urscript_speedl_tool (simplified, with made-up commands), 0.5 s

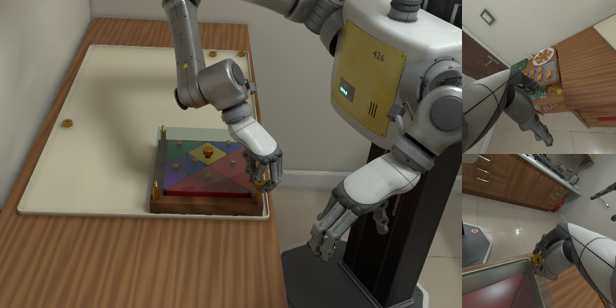R 106 717 938, 0 100 1, 74 1 -67, 18, tips 16 33 134, 26 67 135, 7 67 135, -11 47 60. L 220 577 629, 0 100 0, 90 0 43, 104, tips 9 10 133, 25 -112 135, 6 -113 135, -11 -113 131. Base. Camera 810, 3 57 82, 100 -6 0

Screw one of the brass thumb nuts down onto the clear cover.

right: speedl(in_tool([0.000, 0.000, -0.001, 0.00, 0.01, 0.63]), a=5)
right: rq_move(208)
right: set_thumb([0.006, -0.029, 0.008])
right: set_index([0.002, 0.012, 0.003])
right: set_middle([0.000, 0.011, 0.003])
right: set_ring([0.000, 0.000, 0.000])
left: speedl(in_tool([-0.001, 0.000, 0.000, 0.00, 0.00, 0.00]), a=5)
left: rq_move(0)
left: set_thumb([0.000, 0.000, 0.000])
left: set_index([0.000, 0.000, 0.000])
left: set_middle([0.000, 0.000, 0.000])
left: set_ring([0.000, 0.000, 0.000])
set_base([0.000, 0.000, 0.000])
